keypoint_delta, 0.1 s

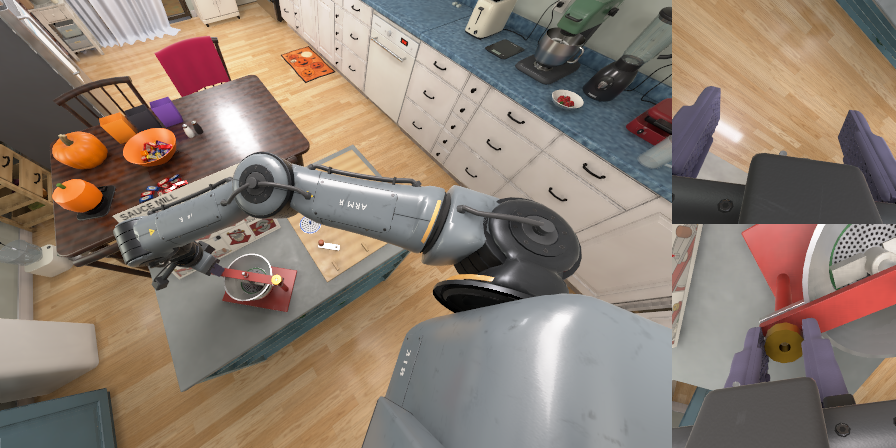R -374 676 189, 0 100 0, 91 0 -41, 29. L -369 410 -291, 0 100 0, 45 0 89, 94. Base. Head -63 63. Camera 1741, 0 89 45, 100 0 0

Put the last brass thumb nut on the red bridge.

R500502501528500490472500510 L500500500 B500500500 E501500
